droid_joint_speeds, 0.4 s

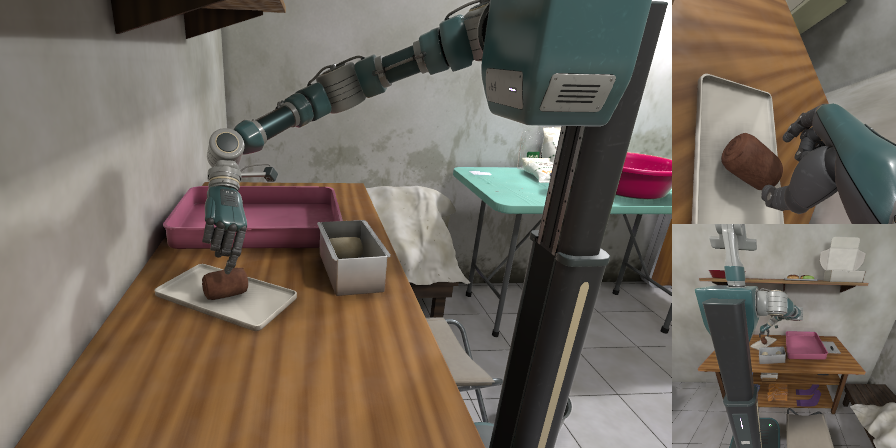R joints 66 27 -90 60 118 -52 -102, 602 -30 85, 26 11 -96, -36 93 1, 39, tips 15 10 124, 15 84 125, 6 44 74, -10 40 66, -21 39 59. Torso joints 820. Base. Camera 474 762 476, -11 -92 -37, -99 10 3

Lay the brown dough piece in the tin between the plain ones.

[-0.02, -0.01, 0.01, -0.02, 0.00, 0.01, -0.03, 0.57, 0.000, -0.008, 0.000, 0.000, 0.005, 0.000, 0.000, 0.000, 0.000, 0.000, 0.000, 0.000, 0.000, 0.000, 0.000, 0.000, 0.000, 0.000, 0.000]
